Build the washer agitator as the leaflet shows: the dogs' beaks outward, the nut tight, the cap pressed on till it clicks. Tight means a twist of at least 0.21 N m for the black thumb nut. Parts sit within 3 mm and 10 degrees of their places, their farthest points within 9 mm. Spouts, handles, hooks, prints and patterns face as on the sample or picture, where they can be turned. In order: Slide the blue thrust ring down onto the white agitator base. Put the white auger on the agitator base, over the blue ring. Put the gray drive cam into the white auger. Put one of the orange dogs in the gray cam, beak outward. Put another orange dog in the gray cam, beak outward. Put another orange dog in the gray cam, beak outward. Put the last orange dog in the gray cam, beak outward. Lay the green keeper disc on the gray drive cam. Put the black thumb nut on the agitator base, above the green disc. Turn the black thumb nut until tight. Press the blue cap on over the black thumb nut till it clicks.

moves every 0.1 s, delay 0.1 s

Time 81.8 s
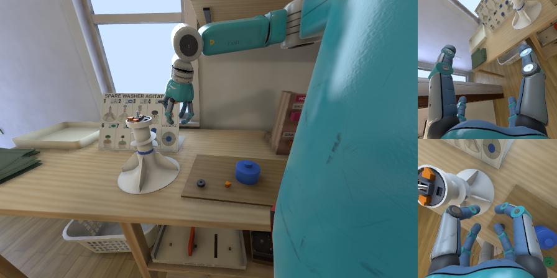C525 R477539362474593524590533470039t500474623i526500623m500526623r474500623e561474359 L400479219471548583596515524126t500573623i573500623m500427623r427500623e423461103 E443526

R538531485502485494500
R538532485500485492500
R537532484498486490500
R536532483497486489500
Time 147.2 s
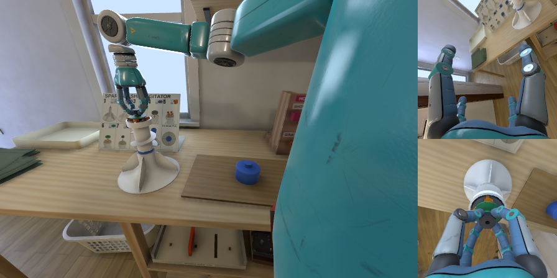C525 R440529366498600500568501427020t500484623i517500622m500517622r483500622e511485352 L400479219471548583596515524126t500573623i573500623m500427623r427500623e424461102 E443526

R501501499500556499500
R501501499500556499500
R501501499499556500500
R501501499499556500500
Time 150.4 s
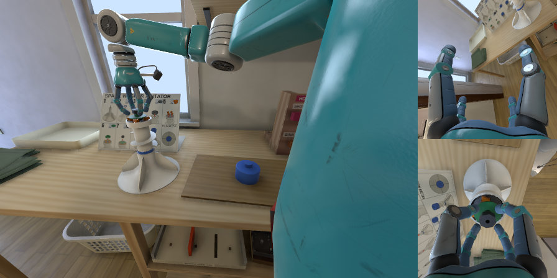C525 R439529366499600500441500419042t500472623i527500623m500528623r473500623e510487351 L400479219471548583596515524126t500573623i573500623m500427623r427500623e424461102 E443526

R501499499500444500500
R500498500500444501500
R500498499500445501500
R501499499501445500500
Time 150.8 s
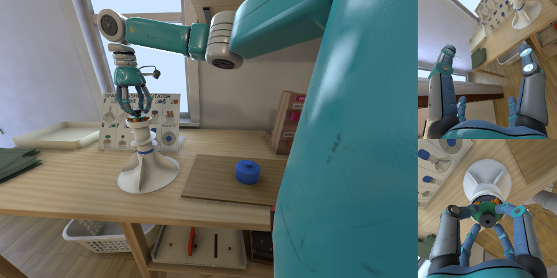C525 R439529366499600500518500402042t500472623i527500623m500528623r473500623e511485351 L400479219471548583596515524126t500573623i573500623m500427623r427500623e424461102 E443526

R501499500501444500500
R501498500500444500500
R500498500500445500500
R500499500500445501500
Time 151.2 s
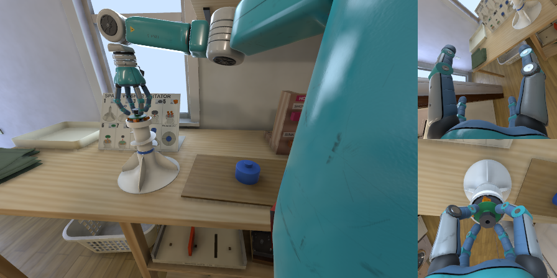C525 R440529366499600500584501446042t500472623i527500623m500528623r473500623e511483352 L400479219471548583596515524126t500573623i573500623m500427623r427500623e424461102 E443526

R501499499500445501500
R501498499500445500500
R501499499501445500500
R500499500501444500500
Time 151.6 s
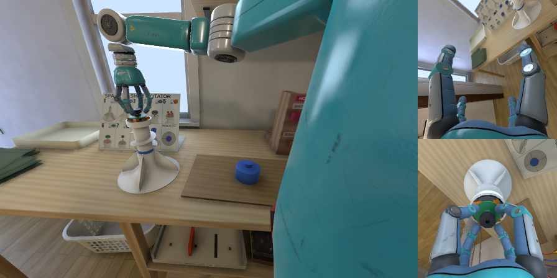C525 R440529366499600500597501524042t500472623i527500623m500528623r473500623e511482352 L400479219471548583596515524126t500573623i573500623m500427623r427500623e423461102 E443526

R500498500500445500500
R501498500500445500500
R501499500500445500500
R501499500500445500500e499501500
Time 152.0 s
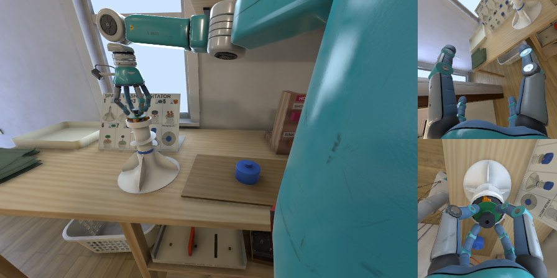C525 R440529366499600500549500587042t500472623i527500623m500528623r473500623e511481352 L400479219471548583596515524126t500573623i573500623m500427623r427500623e424461102 E443526

R501498499500445500500
R501499499500444500500
R501498500500444500500
R500499500500445500500
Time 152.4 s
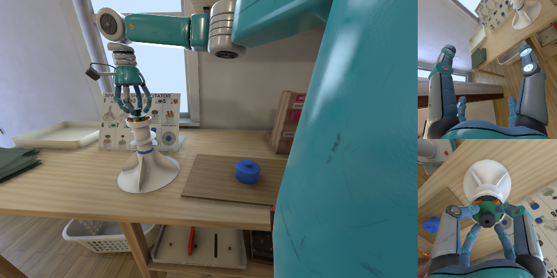C525 R440528366499600500470500595042t500472623i527500623m500528623r473500623e511480352 L400479219471548583596515524126t500573623i573500623m500427623r427500623e424461103 E443526

R500498500500448501500t500505500i496500500m500496500r504500500
R500498499500464501500t500512500i488500500m500489500r512500500
R501498499500482500500t500512500i488500500m500489500r512500500
R501499499500494500500t500502499i496500499m500495499r504500499
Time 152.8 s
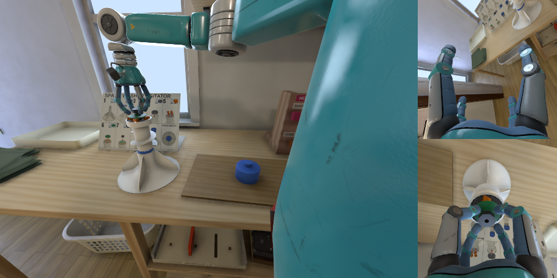C525 R440528366499600500420499560030t500479624i521500624m500522623r479500624e511479352 L400479219471548583596515524126t500573623i573500623m500427623r427500623e423461102 E443526

Rt500509494i487500492m500487493r513500492
R500499500500500500500t500521486i471500479m500472481r530500479
Rt500531477i461500465m500462467r540500465
R500498500501501500500
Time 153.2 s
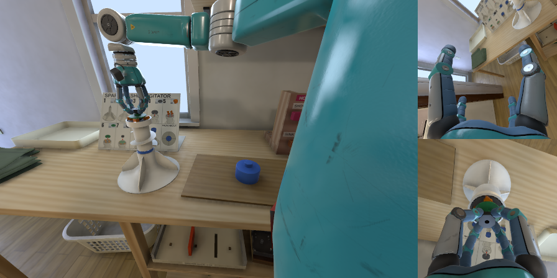C525 R440529365499600500418499558022t500482622i517500621m500517621r482500622e511480352 L400479219471548583596515524126t500573623i573500623m500427623r427500623e424461102 E443526

R500502500500508500500t500529479i463500468m500464469r538500467
R500506500500518500500
R501506500500534500500m500464470
R501506500500548500500
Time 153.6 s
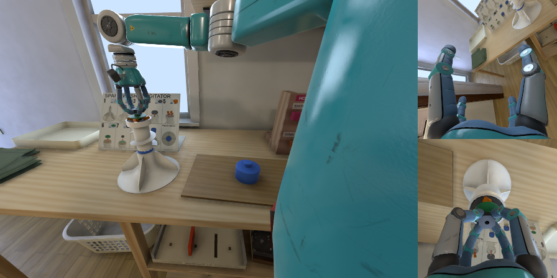C525 R439529366499600501430499572021t500483621i517500621m500517621r483500621e511480353 L400478218471548583596515524126t500573623i573500623m500427623r427500623e423461103 E443526

R500506500499555500500
R501506500499557500500
R501506499499558499500e498508499
R500506499499557499500e499510498
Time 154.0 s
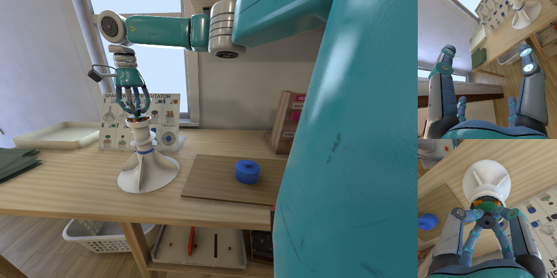C525 R439529366498600500502500600021t500483621i517500621m500517621r483500621e511481352 L400479218471548583596515524126t500573623i573500623m500427623r427500623e423461103 E443526

R500506499499557500500
R501506499500557500500
R500506499500558499500
R500506499499557499500
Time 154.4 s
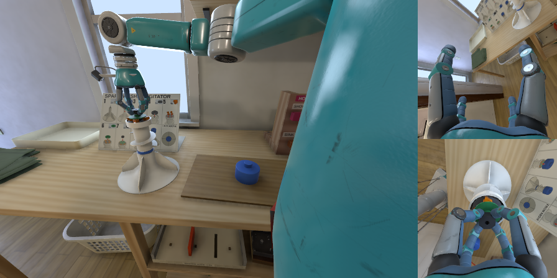C525 R439530366498600501575501566021t500483621i517500621m500517621r483500621e511483352 L400479219471548583596515524126t500573623i573500623m500427623r427500623e423461103 E443526

R500506499499557500500
R500506499499557500500
R500506499499557499500
R500506499499557499500
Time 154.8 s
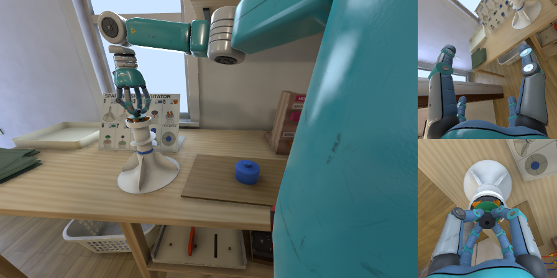C525 R439530366498600500599502488020t500483621i517500621m500517621r483500621e511484352 L400479219471548583596515524126t500573623i573500623m500427623r427500623e423461103 E443526

R500506499500557499500
R500506500500558499500
R500506500499557500500
R500506500499558500500
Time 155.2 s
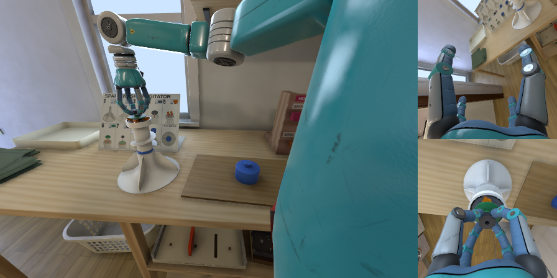C525 R439530366499600501559501419021t500483621i517500621m500517621r483500621e511485352 L400479218471548583596515524126t500573623i573500623m500427623r427500623e423461103 E443526

R500506500499558499500
R500506500499555499500e498511497
R501506500500536499500e500509498
R502506500500515499500
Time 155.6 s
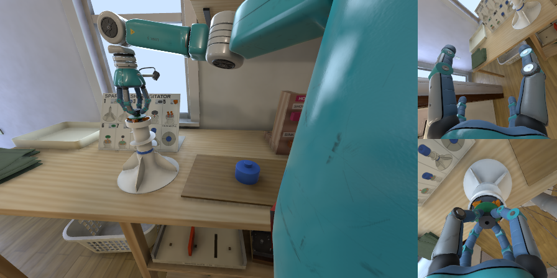C525 R439529366498600501487500401021t500483621i517500621m500517621r483500621e510487351 L400479219471548583596515524126t500573623i573500623m500427623r427500623e423461103 E443526

Ri463499469r538499467
hold
Rt500522486i470499479m500470480r531499478
Rt500508496i488500495m500488495r512500494
Rt500499500i500500501m500501500r499500500
Rt500498500i502500500m500502500r498500500
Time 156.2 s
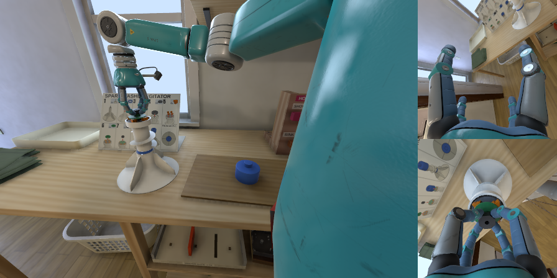C525 R439529366498600501482501402023t500481622i518500621m500518621r481500622e510487351 L400479219471548583596515524126t500573623i573500623m500427623r427500623e423461103 E443526

Rt500497500i503500500m500503500r498500500
Rr499500500
hold
hold
R501498500r499500500
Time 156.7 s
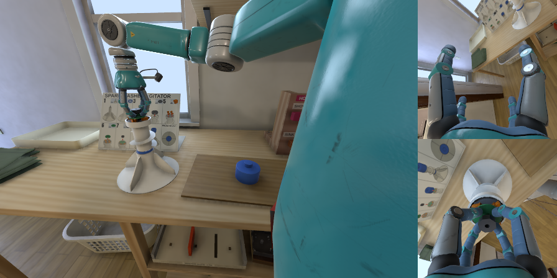C525 R439531366499600501480500402028t500479621i520500621m500521621r479500622e510488351 L400479219471548583596515524126t500573623i573500623m500427623r427500623e423461103 E443526

R501490500
R505482501501501501500
R520480506505505505500m500499500
R538485511509510508500t500501500
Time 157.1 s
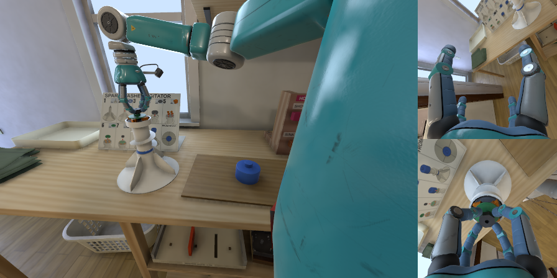C525 R443526367496600504477503403030t500479621i520500621m500521622r475500623e516486353 L400479219471548583596515524126t500573623i573500623m500427623r427500623e424461103 E443526

R551496513511512509500r505500499
R556504510511512511500t500499501i502500501m500501500r501500500
R555511505509511511500t500497501i503500501m500503501r498500501
R555516501507510511500t500496501i504500501m500504501r497500501
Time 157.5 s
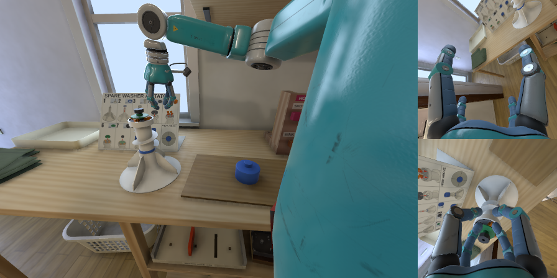C525 R464527371483596520460512409030t500478622i522500622m500522622r478500622e545487359 L400479219471548583596515524126t500573623i573500623m500427623r427500623e424461103 E443526

R554520498505510510500t500497501i503500501r497500501
R552523496503509509500m500502501
R550525494500508507500i502500501
R549527493498507505500
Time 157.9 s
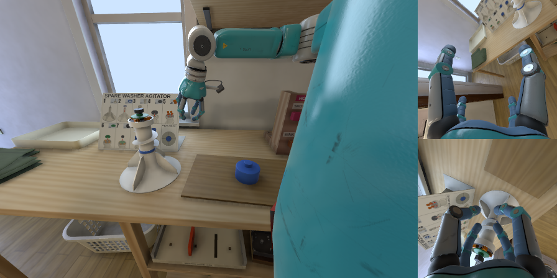C525 R487537370474592528446510416036t500475623i524500623m500525623r475500623e573481355 L400479219471548583596515524126t500573623i573500623m500427623r427500623e423461103 E443526

R548528491495507503500m500501500
R547529490493508501500
R545530489492508498500
R545530487490509496500
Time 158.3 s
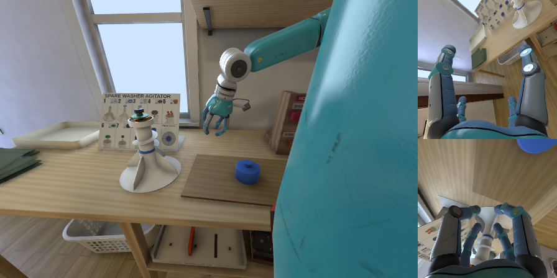C525 R507550365475594522436502423037t500475623i525500623m500525623r475500623e585469349 L400479219471548583596515524126t500573623i573500623m500427623r427500623e423461103 E443526

R545530487489510494500
R545530486489510491500
R543529486488510489500
R539525487489510489500
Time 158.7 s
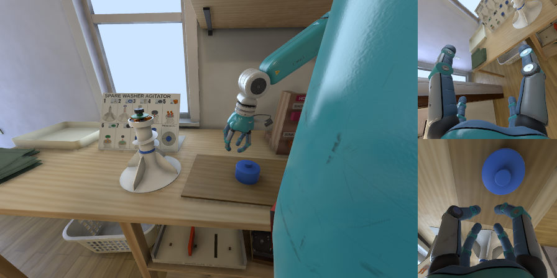C525 R526563359489599509425498433037t500475623i525500623m500526623r475500623e588465347 L400479219471548583596515524126t500573623i573500623m500427623r427500623e423461103 E443526

R530520490491508490500
R520514493494505493500
R510507496497502496500
hold
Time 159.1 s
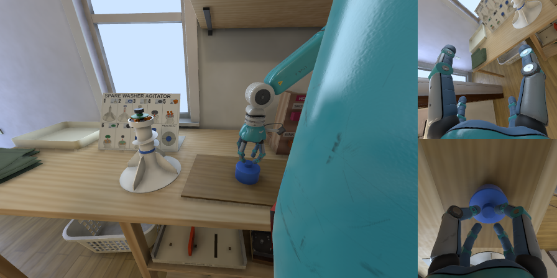C525 R535570356500600500420500440037t500475623i525500623m500526623r475500623e589468347 L400479219471548583596515524126t500573623i573500623m500427623r427500623e423461103 E443526

hold
hold
hold
R499504499
R498510499
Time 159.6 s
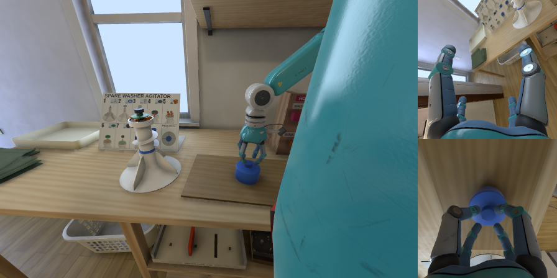C525 R535571356500600500420500440037t500475623i525500623m500526623r475500623e589470347 L400479219471548583596515524126t500573623i573500623m500427623r427500623e423461103 E443526

R498512499500501500500
R499511500
R500506500
hold
